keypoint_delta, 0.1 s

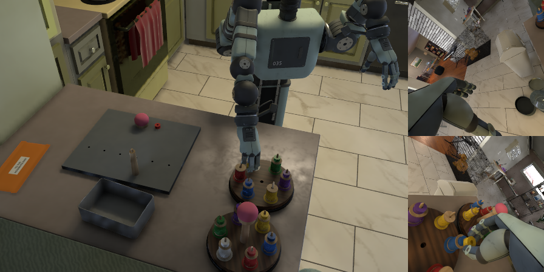R 135 780 774, 0 100 0, 9 0 -100, 14, tips 13 25 104, 20 52 105, 5 53 105, -8 36 48. L 513 630 990, 0 100 0, -38 0 92, 81, tips 13 10 103, 18 -89 104, 3 -89 105, -11 -90 102. Base. Camera 910, 0 66 75, 100 0 0

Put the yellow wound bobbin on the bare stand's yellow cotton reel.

R533495479502500487501500515t500508498i500498499m500497499r500500500 L500500500 B500500500
